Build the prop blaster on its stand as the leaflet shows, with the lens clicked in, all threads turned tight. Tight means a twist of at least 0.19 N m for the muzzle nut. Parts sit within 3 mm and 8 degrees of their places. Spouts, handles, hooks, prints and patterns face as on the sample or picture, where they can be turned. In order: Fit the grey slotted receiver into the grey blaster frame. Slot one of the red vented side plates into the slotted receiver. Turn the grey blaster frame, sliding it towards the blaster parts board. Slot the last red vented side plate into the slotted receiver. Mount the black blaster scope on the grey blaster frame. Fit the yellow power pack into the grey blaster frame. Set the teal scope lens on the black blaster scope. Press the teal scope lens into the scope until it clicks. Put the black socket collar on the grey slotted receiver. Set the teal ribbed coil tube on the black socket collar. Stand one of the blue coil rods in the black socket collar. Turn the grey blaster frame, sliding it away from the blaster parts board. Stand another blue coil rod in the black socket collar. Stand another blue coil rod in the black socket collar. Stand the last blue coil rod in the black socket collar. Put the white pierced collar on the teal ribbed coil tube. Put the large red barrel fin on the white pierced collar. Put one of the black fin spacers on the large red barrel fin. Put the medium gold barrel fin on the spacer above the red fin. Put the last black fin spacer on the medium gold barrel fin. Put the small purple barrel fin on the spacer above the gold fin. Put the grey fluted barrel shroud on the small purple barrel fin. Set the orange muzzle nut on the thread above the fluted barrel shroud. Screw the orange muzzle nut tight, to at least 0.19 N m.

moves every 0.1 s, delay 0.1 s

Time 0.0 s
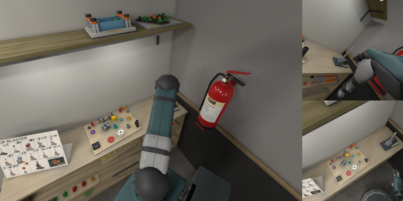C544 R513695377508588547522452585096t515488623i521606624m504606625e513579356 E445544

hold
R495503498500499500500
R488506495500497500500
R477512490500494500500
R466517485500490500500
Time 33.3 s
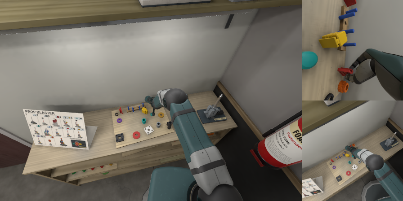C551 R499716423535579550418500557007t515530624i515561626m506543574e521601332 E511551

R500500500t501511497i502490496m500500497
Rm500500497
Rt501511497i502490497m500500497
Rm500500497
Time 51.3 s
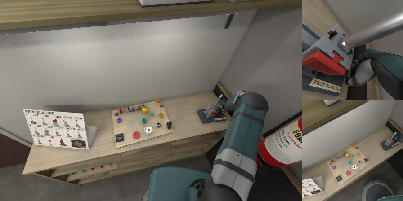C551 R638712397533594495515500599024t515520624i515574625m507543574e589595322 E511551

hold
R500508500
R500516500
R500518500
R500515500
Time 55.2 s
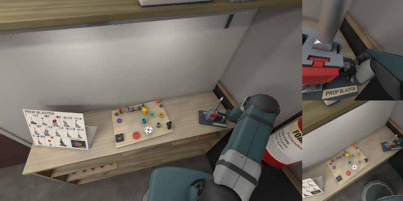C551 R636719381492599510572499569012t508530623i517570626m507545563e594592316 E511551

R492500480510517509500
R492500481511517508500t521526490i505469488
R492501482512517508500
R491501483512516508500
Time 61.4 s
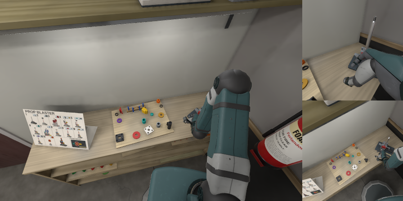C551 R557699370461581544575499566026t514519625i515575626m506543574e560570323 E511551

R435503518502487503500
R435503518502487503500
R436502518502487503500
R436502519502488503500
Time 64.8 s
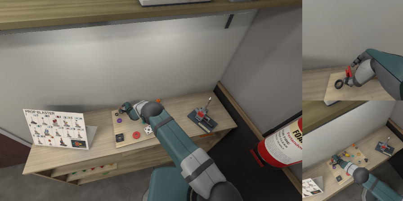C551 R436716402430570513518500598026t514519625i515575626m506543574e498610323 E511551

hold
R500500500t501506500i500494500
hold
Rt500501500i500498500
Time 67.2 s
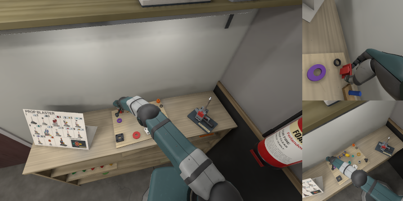C551 R434715402514597518421500561016t515525625i515568625m506543574e494611320 E511551

R500501496514482492500
R500500498511487494500
R500500499506493497500
hold
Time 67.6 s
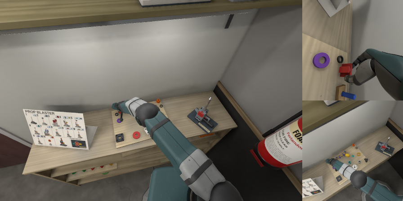C551 R434715401517590540408500540016t515525625i515568625m506543574e493608319 E511551

hold
Rt500496500i500505501
hold
Ri500504500
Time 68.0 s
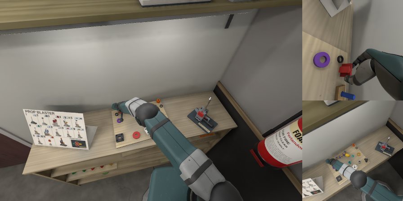C551 R434715401517590540408500539019t515523625i515571626m506543574e493608319 E511551

hold
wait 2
R500499500
R500492500
R500485500
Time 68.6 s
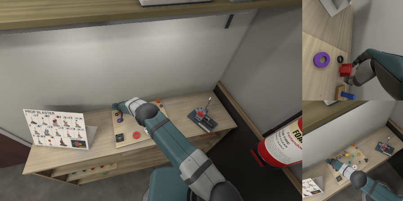C551 R434715401517590540408500539022t515521625i515573625m506543574e493608319 E511551

R500482500
R500484500
R500490500
hold
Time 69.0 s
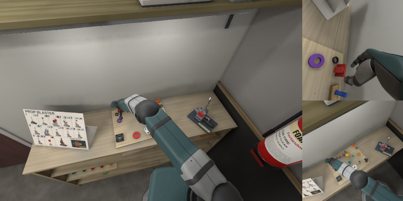C551 R434708401517590540408500539022t515521625i515573625m506543574e493602319 E511551

hold
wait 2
R501499501498504503500t500507500i500495500
R502499501495509506500
R504498503491516511500t500506500i500495500
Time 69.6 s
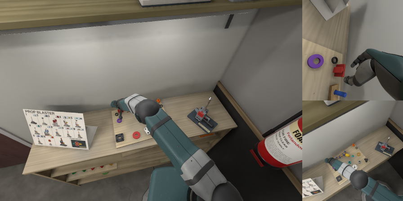C551 R434708401516591539409499541020t515523625i515572625m506543574e493601319 E511551

R505498504487523515500t500504500i500495500
R506498504485527518500i500495500
R506499504484529520500t500505499i500495499
R507499504484531521500t501515496i502486496m500500497
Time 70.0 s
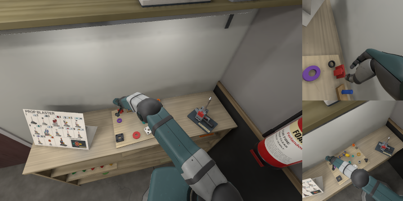C551 R436708402506598519427491568010t515529625i515566625m506543574e495601320 E511551

R508499504484531521500t500499500i500499500m500501500
R507499503486528519500t500495501
R506500502488524516500m500500502
R505500502491519512500
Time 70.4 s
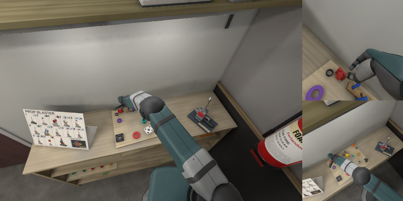C551 R437707402480598499466494594005t515533624i516561625m506544574e498600322 E511551

R504500502494513508500
R503500501497506504500
hold
R500500500
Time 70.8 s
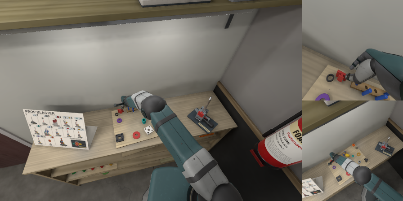C551 R438707403466594495486500599008t515530624i516563625m506543575e499600322 E511551

hold
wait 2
R500509499
R500518499500499499500
R500520500
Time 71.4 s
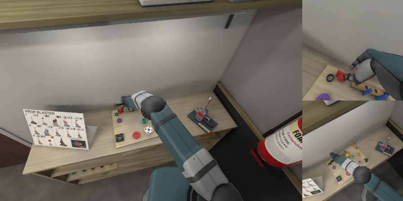C551 R438709403466594495486500599008t515530624i516563625m506543575e499601322 E511551

R500515501
R500508500
hold
hold
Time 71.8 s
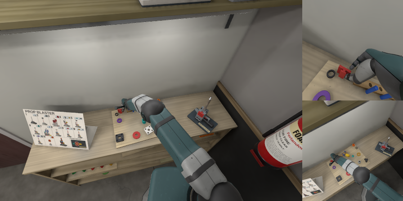C551 R438715403467594495485500599008t515530624i516563625m506543575e498607323 E511551

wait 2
Rt500506500i500496500
hold
Rt500506500i500496500
Rt500505500i500496500
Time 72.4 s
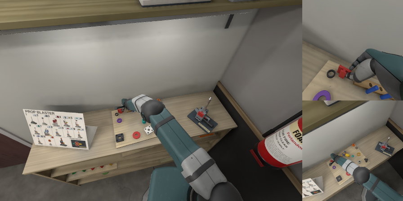C551 R438715403467594495485500599002t515535625i516560625m506543575e498607323 E511551

Rt500505500i501496500
Rt500505500i501495500
Rt500503499i500497499m500500499
Rt501508497i501492497m500500497
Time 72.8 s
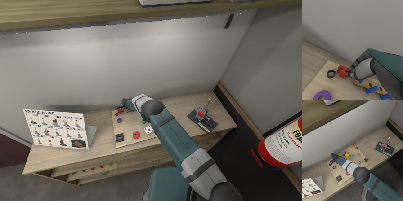C551 R438715403467594495485500599000t515538625i516557626m506543575e498607323 E511551

R500499500t501513495i502488495
R501491500t501513495i502488495m500500497
R504482501500501501500t501514495i502487495m500500497
R511471504500502500500t501513495m500500497
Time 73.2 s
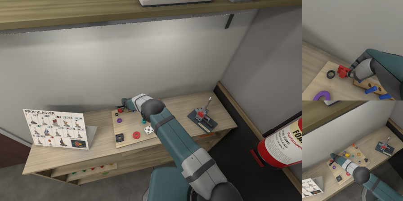C551 R439713403467594495485500599000t515539624i516556625m506544571e498605323 E511551

R520463507500503500500m500500497
R531457509500505500500
R541456508499506500500m500500497
R550462505499507499500
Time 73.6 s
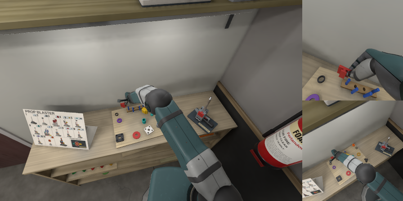C551 R449697406466594497491500600000t515539624i516556625m506544568e503591323 E511551

R558471501499508499500m500500497
R564480499500509499500
R566485497500510500500m500500497
R567487496499510500500
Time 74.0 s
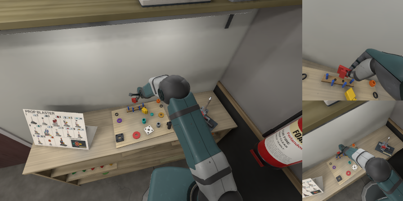C551 R473685406467594501503500600000t515539624i516556625m506544565e514574321 E511551

R567488496499510499500
R568489496499511499500
R568489496499511500500
R568488496499511499500
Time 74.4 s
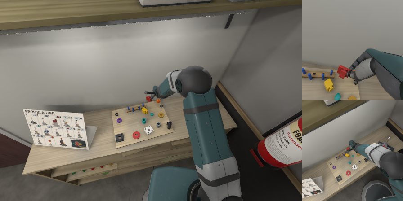C551 R501680404467594506519501598000t515539624i516556625m506544563e527564319 E511551

R568488496500511499500
R568489496500512500500
R568489496500513500500
R568488496499512500500
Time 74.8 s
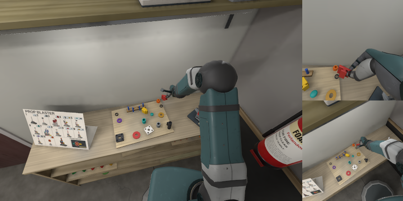C551 R529675403469594511536501593000t515539624i516556625m506544563e539557315 E511551

R568488495499512499500
R567488496500512499500
R568489495500512500500
R568489495499513500500
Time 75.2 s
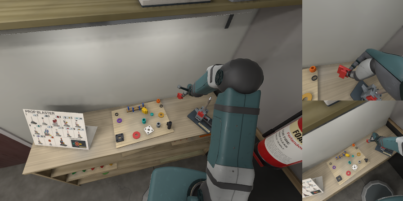C551 R557670401472595516552501585000t515539624i516556625m506544563e551553311 E511551

R568488495499512500500
R568488496500512499500
R568488495500512499500
R565491494500511500500
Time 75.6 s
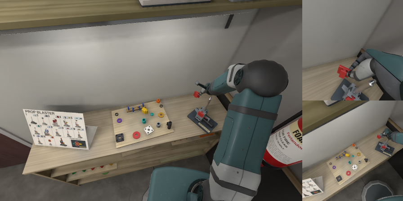C551 R585665399475595520567502574000t515539624i516556625m506544563e561552308 E511551

R561494494500510500500
R550501492500508500500
R536510490500506500500
R517522489
